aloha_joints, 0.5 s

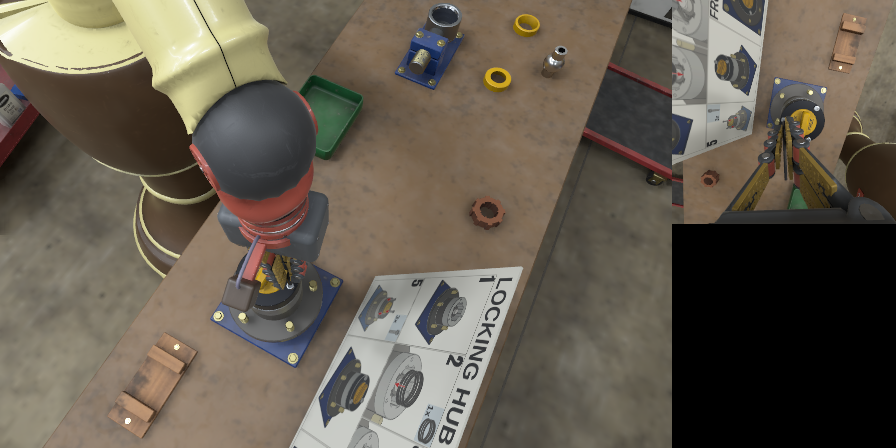R joints 35 16 29 85 0 49 -130, 519 -343 193, 0 -1 -100, -100 -10 0, 4. Torso joints 259. Camera 629 -487 726, -13 38 -91, 94 35 1
[0.610, 0.284, 0.509, 1.490, -0.008, 0.848, -2.272, 0.03, 0.259]

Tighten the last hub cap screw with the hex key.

[0.613, 0.286, 0.513, 1.494, -0.008, 0.841, -2.673, 0.00, 0.259]
